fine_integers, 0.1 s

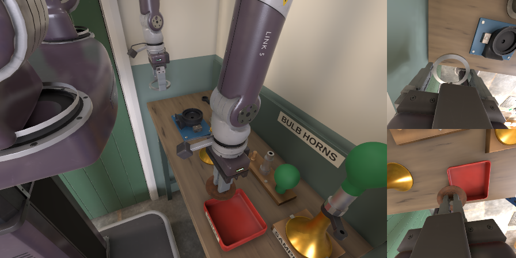R 332 -188 87, 0 1 -100, 1 -100 -1, 12. L 308 306 135, 1 0 -100, -2 -100 0, 87. Base. Camera 168 -416 474, 29 72 -63, 93 -37 0
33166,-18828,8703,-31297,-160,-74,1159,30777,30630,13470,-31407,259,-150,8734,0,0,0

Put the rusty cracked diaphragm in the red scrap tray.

34065,-23270,7935,-31401,-138,-90,803,30795,30626,13507,-31412,259,-149,7600,-1,0,-1
